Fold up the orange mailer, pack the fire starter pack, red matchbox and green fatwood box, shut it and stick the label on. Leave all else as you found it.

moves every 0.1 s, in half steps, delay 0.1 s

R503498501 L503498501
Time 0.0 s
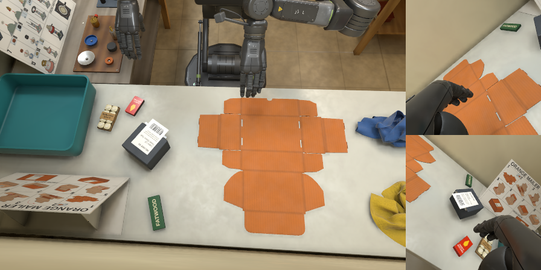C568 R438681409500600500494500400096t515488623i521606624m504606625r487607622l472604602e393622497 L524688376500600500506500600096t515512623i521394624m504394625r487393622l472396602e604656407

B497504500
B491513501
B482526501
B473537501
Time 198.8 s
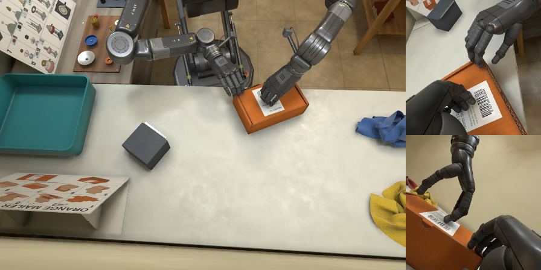C568 R522719384538572442533431435031t515524624i521569625m504570626r487570622l472572609e419688409 L551712379519597516587476543066t515495625i520411625m503416625r488410621l473408608e607670442

L546508533i501499500m502496501
L570508536m501496501
L546508531m500496501
L493510521
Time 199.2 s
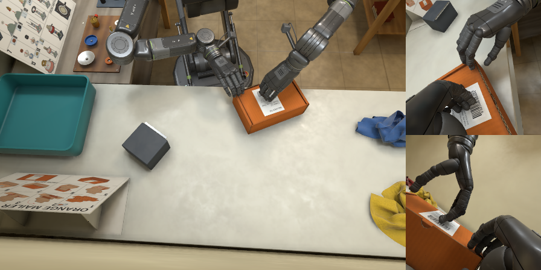C568 R522719384538572442533431435030t515524624i521569625m504570625r488569622l472572609e419688409 L557712385519597516587476543068t515495625i521411625m505413625r488410621l473408608e614671448

L444510512m500498501
L418508509m500496501
Rm500492499r500498499 L443508510m500492501
L498506518i500498500m500491501
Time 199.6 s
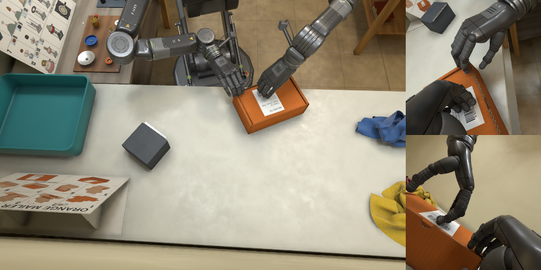C568 R522719384538572442533431435030t515524624i521569625m504570625r488569621l472572609e419688409 L549712387519597517587475543066t515495625i521412625m504416625r488410621l473408608e610671445

L548506523m500490502
L573508530m501492502
L566512525m500498501
Rm500491498r500499500 L542514515m499502501
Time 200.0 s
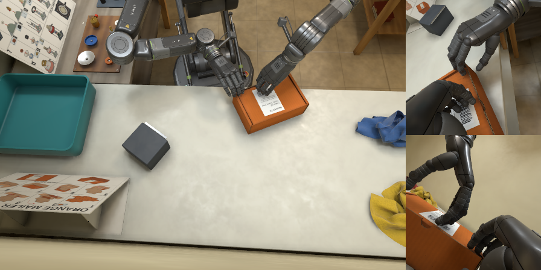C568 R522719384538572442533431435031t515524624i521569625m504570626r487569621l472572609e419688409 L555712391518597516587476543073t515495625i521411625m505403625r488410621l473408608e617671451

Lm499505501
Lm499507501
Lm499509501
Rt500497500i500503500m500493498r501503500l500503500 L511506505m498510502
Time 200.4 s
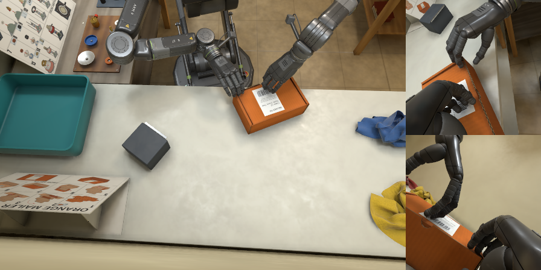C568 R522719384538572442533431435031t515524624i521569625m504570626r487569621l472572609e419688409 L558712391518597516587477543073t515495625i521411625m505403625r488410621l473408608e618671452

R500512500t500491500i500508500m500500498r501508501l500508500 L528472510500492498500m499509502
R498500498508502502500t500486500i500514500m499506499r501513501l500513500 L551436517498486502500m499507501
R495464495521500509500t500483500i500517500m499513500r501521500l500515500 L584420527490476508500m500502500
R486422491535500516500m499514501r501521499e484406488 L611436537485470511500m500498499e567480603
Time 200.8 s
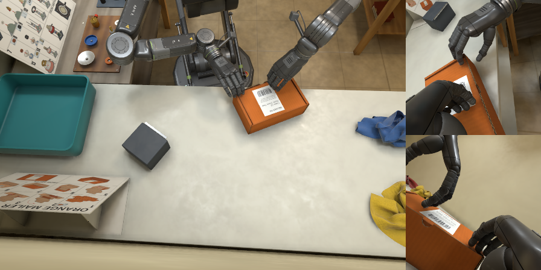C568 R521720383537574444533434433048t515514625i521580625m504575624r488578622l472583609e419686408 L564705393516597516585478548068t515495625i521411625m504414626r488410621l473408608e623668459

R465404484538494521500m500513500r499510499l501505499e457380501 L628454542481464512500
R440414475536492520500m500507500r499501500l500502499e432388522 L631464545481462512500m500497499
R420434462531488517500r499497501e415414543 L630468543481462514500
R413444456526488514500l499503499e415434551 L619472538483464513500
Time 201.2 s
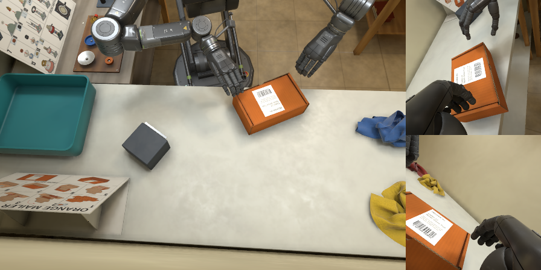C568 R514705380528589464543455421070t515504624i521589625m503589625r488592621l473588609e408666411 L588696401506600506572492569069t515495625i521411625m504411625r488410621l473408608e635667483

R408450453524488511500m501500500e424446555 L580480526488476508500
R413454456522488511500r500499500 L536492514
R441468471
R472486488507496504500 L498500500
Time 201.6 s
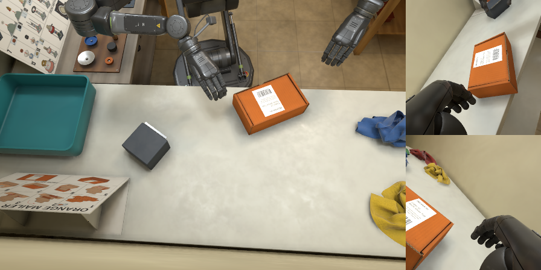C568 R497695372523595480552471420070t515504624i521589625m504590625r488590622l473590609e395658420 L601693405500600499563501578070t515495625i521411625m504411625r488410621l473408608e637667493

hold
hold
hold
hold
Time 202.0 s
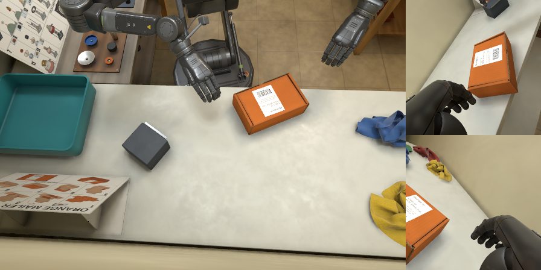C568 R496695371522596482553473420070t515504624i521589625m504590625r488590622l473590609e395657420 L601694404500600500563500578070t515495625i521411625m504411625r488410621l473408608e637667493

hold
R498502502
L498500502
hold
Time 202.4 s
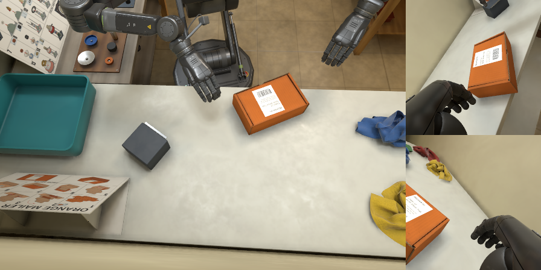C568 R496695371522596482553473420070t515504624i521589625m504590625r488590622l473590609e395658420 L601694404500600500563500578070t515495625i521411625m504411625r488410621l473408608e637667493

hold
hold
hold
hold
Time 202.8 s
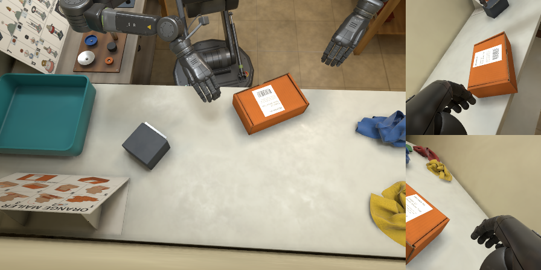C568 R496695371522596482553473420070t515504624i521589625m504590625r488590622l473590609e395658421 L601694404500600500563500578070t515495625i521411625m504411625r488410621l473408608e637667493

hold
hold
hold
hold
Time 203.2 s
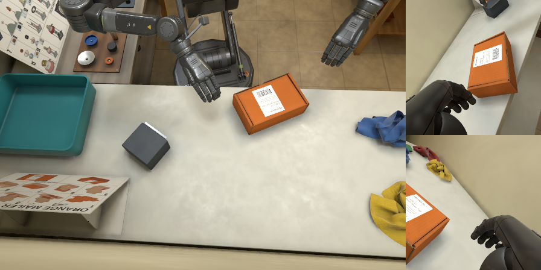C568 R496695371522596482553473420070t515504624i521589625m504590625r488590622l473590609e395658421 L601694404500600500563500578070t515495625i521411625m504411625r488410621l473408608e637667493

done
